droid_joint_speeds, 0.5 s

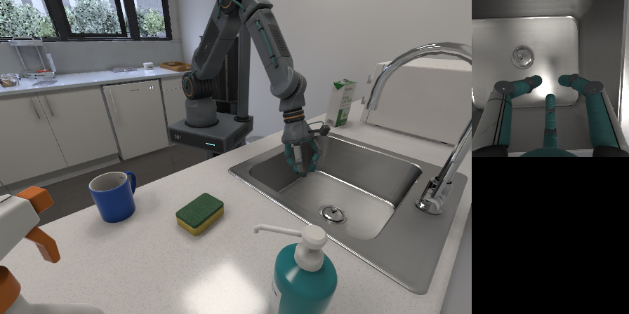R joints -65 35 107 -7 17 119, 304 522 186, 17 35 -92, 58 -79 -19, 32, tips 0 -24 146, 21 12 147, -21 12 146. Torso joints 521. Camera 895 571 542, -79 -37 -49, -43 91 1

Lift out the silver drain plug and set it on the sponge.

[-0.22, 0.44, -0.42, 0.08, 0.02, -0.11, 0.77, 0.000, 0.000, 0.000, 0.000, 0.000, 0.000, 0.000, 0.000, 0.000, 0.000]
